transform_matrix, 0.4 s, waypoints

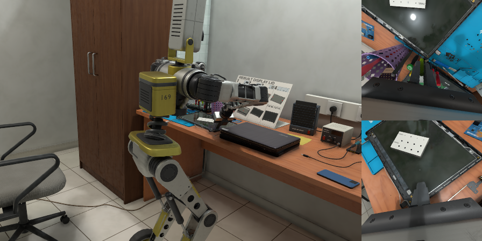R 427 200 772, 13 63 -77, 98 -21 -1, 0. L 511 506 877, 15 -3 -99, -58 81 -11, 10. Base. Camera -632 -1185 1320, 48 83 -29, 87 -49 4
right matrix: 0.170 0.977 0.125 0.427 0.751 -0.211 0.626 0.200 0.639 -0.012 -0.770 0.772; gripper: 0.000
left matrix: -0.802 -0.578 0.151 0.511 -0.588 0.808 -0.031 0.506 -0.104 -0.113 -0.988 0.877; gripper: 0.010
base: 0.000 0.000 0.000

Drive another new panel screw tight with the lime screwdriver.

right matrix: 0.171 0.977 0.124 0.427 0.753 -0.211 0.623 0.199 0.635 -0.013 -0.772 0.770
left matrix: 0.026 -0.989 0.148 0.512 -0.999 -0.031 -0.027 0.506 0.031 -0.147 -0.989 0.876; gripper: 0.000
